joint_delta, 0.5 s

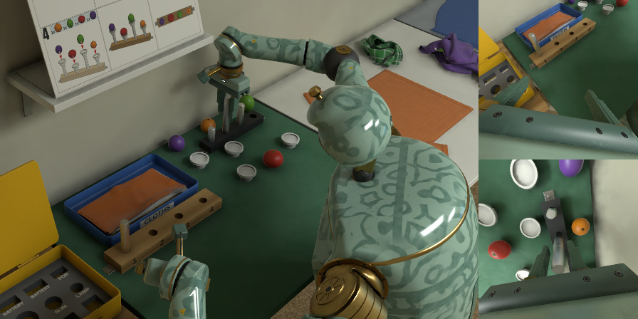R joints 125 73 -111 78 -119 108 -93, 519 -546 97, -1 -1 -100, 88 -47 -1, 34. L joints 60 55 -38 136 99 -80 7, 469 122 134, 34 -65 -68, -94 -22 -26, 110. Torso joints 187. Base. Camera 172 1055 1172, 15 -78 -60, -97 -24 7

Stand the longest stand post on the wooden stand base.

R465504505504516456522500 L500500500500500500500501 B500500500
